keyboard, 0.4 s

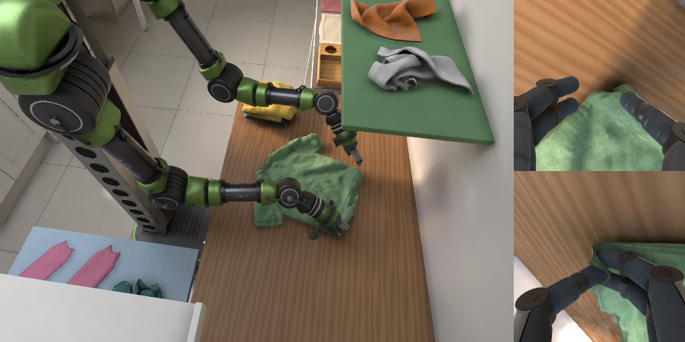R 263 929 341, 54 84 -8, -71 50 49, 0, tips 0 -3 141, 12 8 145, -12 7 145. L 345 887 592, 48 87 -7, 22 -20 -95, 40, tips 0 29 146, 12 -28 147, -12 -28 146. Base. Camera 1766, 0 86 51, 100 0 0

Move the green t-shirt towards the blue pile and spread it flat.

L> d4 r5 w6 i6 e11 j1
